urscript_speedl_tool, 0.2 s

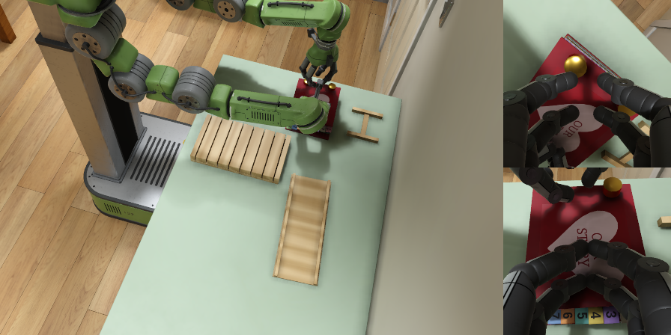R 256 1146 918, 22 70 67, 96 -2 -29, 0, tips 19 -5 146, 18 8 146, -18 5 145, -18 -8 145. L 267 1131 1022, -1 100 0, 92 1 39, 17, tips 18 16 146, 18 -16 146, -18 -15 146, -18 15 146. Base. Camera 1219, 5 85 52, 100 -6 0

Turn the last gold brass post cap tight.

speedl(in_tool([0.000, 0.000, 0.000, 0.00, 0.00, 0.00]), a=5) # right
rq_move(255) # right
set_thumb([0.000, 0.000, 0.000]) # right
set_index([0.000, 0.000, 0.000]) # right
set_middle([0.000, 0.000, 0.000]) # right
set_ring([0.000, 0.000, 0.000]) # right
speedl(in_tool([-0.030, 0.050, 0.002, -0.01, 0.00, -2.09]), a=5) # left
rq_move(215) # left
set_thumb([0.000, 0.000, 0.000]) # left
set_index([0.000, 0.000, 0.000]) # left
set_middle([0.000, 0.000, 0.000]) # left
set_ring([0.000, 0.000, 0.000]) # left
set_base([0.000, 0.000, 0.00])
